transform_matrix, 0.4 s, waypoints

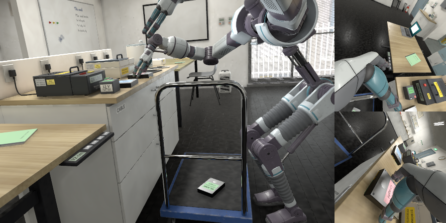R 772 -417 846, 46 -12 -88, 29 96 2, 119, tips 22 -14 152, 30 125 155, 5 130 155. L 666 172 1116, 63 -45 -63, -22 -88 41, 119, tips 21 14 152, 30 -130 154, 6 -130 154. Camera 651 1315 1048, -2 -96 -27, -100 4 -8
right matrix: -0.840 0.286 0.462 0.772 0.261 0.958 -0.118 -0.417 -0.476 0.022 -0.879 0.846; gripper: 0.119; thumb: 0.022 -0.014 0.152; index: 0.030 0.125 0.155; middle: 0.005 0.130 0.155
left matrix: 0.748 -0.223 0.625 0.666 0.116 -0.884 -0.454 0.172 0.654 0.412 -0.635 1.116; gripper: 0.119; thumb: 0.021 0.014 0.152; index: 0.030 -0.130 0.154; middle: 0.006 -0.130 0.154

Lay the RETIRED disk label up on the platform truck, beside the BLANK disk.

right matrix: -0.840 0.286 0.462 0.772 0.261 0.958 -0.118 -0.417 -0.476 0.022 -0.879 0.844; gripper: 0.114; thumb: 0.022 -0.006 0.154; middle: 0.005 0.127 0.155
